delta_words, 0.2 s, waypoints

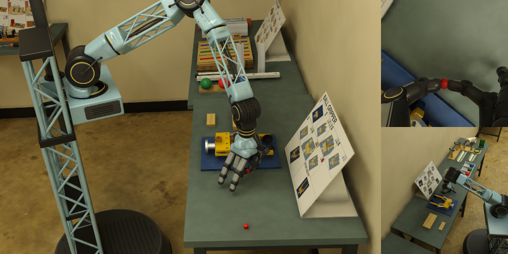R 141 1089 1429, 1 100 0, -76 1 -65, 9, tips 0 -18 157, 30 112 167, 0 14 159, -30 112 167. Camera 1113, -4 52 85, 100 7 0

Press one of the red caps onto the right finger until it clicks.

R left 1 up 26 away 22 ccw 8 close 9t500515492i500492505m500475484r500492505
